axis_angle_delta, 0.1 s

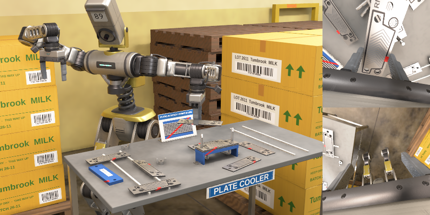R 398 -69 328, 0 0 -100, 0 -100 0, 110. L 211 554 163, 0 0 -100, 96 26 0, 57. Base. Camera 1738 1299 658, -83 -50 -25, -51 86 -2

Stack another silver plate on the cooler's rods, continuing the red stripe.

right position: 0.0 0.0 0.0
left position: -0.1 2.5 -0.1; rotation: 0.00 0.00 1.00 17.0; gripper: 3.9
base: 0.0 0.0 0.0
